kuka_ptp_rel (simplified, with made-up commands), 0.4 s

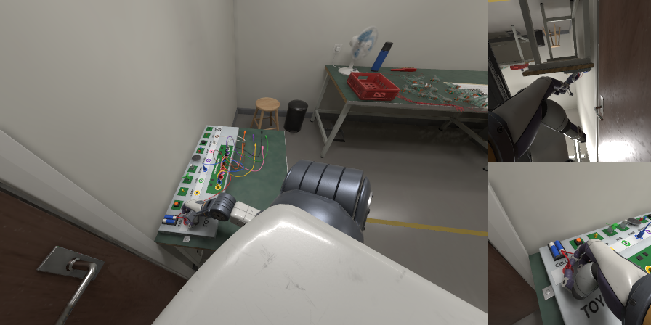R joints -19 13 -8 120 15 -49 40, 433 -142 785, 19 53 -82, 96 -29 4, 0, tips 19 35 106, 19 57 109, 7 45 63, -10 43 56, -22 42 51. L joints -41 13 11 53 144 -107 56, 92 278 735, 68 -20 70, -24 85 47, 96, tips 15 12 123, 21 -106 124, 4 -106 125, -13 -107 122, -28 -104 102. Torso joints 721. Base. Head -55 48. Camera 94 -64 1431, 38 -54 -75, -82 -57 0

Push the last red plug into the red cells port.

R: PTP_REL {A1 -0.06, A2 -0.18, A3 -0.28, A4 -1.63, A5 -0.03, A6 1.57, A7 -0.35}
R: GRIP(0.0)
L: PTP_REL {A1 -0.08, A2 -0.01, A3 0.02, A4 0.29, A5 0.03, A6 0.25, A7 0.18}
